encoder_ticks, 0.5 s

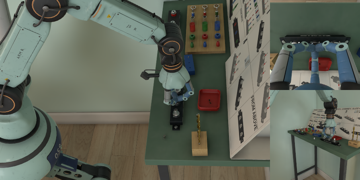R joints -7 22 98 -1 49 -49, 480 66 32, 1 1 -100, 53 84 1, 0, tips 0 -6 133, 7 4 133, -6 3 134. Torso joints 191. Camera 552 -797 958, -16 70 -70, 99 8 -15
1963,2299,3167,2032,2601,1485,0,0,-6,133,7,4,133,-6,3,134,191

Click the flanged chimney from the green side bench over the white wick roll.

1963,2299,3167,2032,2602,1485,16,0,-16,133,13,7,133,-15,8,133,191
